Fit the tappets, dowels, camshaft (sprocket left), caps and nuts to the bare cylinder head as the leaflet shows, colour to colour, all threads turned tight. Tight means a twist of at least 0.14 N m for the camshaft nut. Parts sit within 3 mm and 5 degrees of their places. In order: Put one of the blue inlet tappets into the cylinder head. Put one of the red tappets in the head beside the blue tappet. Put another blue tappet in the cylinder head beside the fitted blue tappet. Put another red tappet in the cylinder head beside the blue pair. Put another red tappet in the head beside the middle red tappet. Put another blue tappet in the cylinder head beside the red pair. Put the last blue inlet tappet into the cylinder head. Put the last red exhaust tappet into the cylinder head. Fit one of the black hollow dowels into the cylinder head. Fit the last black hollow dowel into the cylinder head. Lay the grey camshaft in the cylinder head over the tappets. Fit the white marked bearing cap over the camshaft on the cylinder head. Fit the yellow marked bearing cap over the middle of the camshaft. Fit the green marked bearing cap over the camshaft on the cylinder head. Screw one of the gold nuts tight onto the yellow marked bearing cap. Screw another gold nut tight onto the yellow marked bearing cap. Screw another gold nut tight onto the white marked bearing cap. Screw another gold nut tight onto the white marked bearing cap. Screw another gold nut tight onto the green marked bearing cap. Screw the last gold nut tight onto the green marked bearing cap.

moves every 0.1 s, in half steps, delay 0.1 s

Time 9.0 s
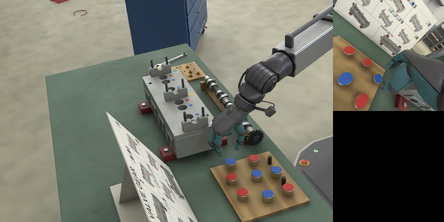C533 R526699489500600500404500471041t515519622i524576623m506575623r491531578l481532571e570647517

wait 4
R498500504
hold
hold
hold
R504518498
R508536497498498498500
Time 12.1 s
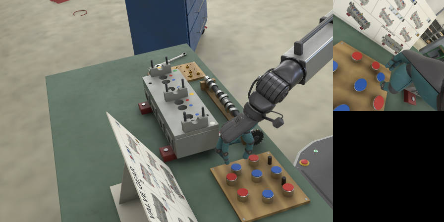C533 R531702481500600500401500484041t515519622i524576623m506575623r491531578l481532571e575649508

R498530502
R498528502
R500524502
R500514502
hold
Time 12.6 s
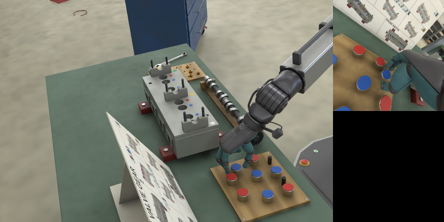C533 R531710481501600500401500484041t515519622i524576623m506575623r491531578l481532571e575656508

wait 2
Rt500505500i500497500m500497500
Rt500508500i500493500m500493500
Rt500511500i500490500m500490500
Rt500505500i500491500m500490500
Rt500505500m500495500
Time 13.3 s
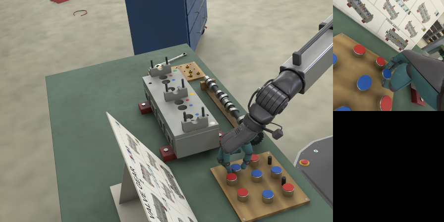C533 R531710481500600500401500484026t515527623i524568623m506568623r491531578l481532571e575657508

Rt501505498i500498499m500500499l501500500
Rt501511496i499497499m500498498r500499496l501500497
Rt502516494i499494498m500495497l502499496
R498496502r500499496
R498488502t501513496i499491498m500493498r500499496l502500496
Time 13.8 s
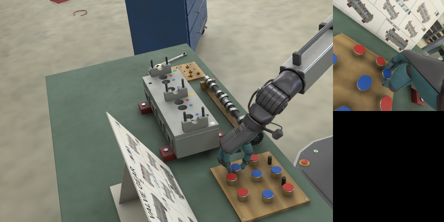C533 R531710481500600500401500484024t515529622i524568623m506568623r492531575l482532567e575657508

R498476504r500499496l502500496
R495464505500498500500r500499496
R491448511r500499496l501499496
R486430518500498500500
R479416526500496500500r500499496l500499496
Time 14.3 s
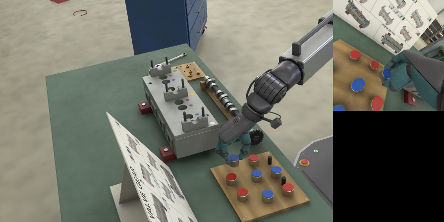C533 R530700483500600500401500483024t515529622i524568623m506567623r492529571l484531561e574650509

R476408531500494500500r500499496l500500497
R474406533
R474404535500496500500r500500496l500501498
R469406539500496500500
R464412544500496500500
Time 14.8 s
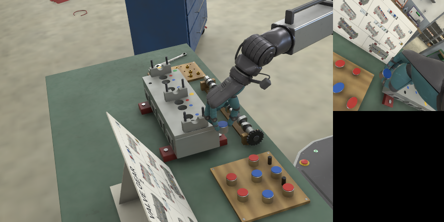C533 R523674492500600500402500479024t515529622i524568623m506567623r492528566l483531557e569628517

R457428555500494500500r500501497
R447450568
R440476577500496500500
R438500579502496500500
R443526576502496500500
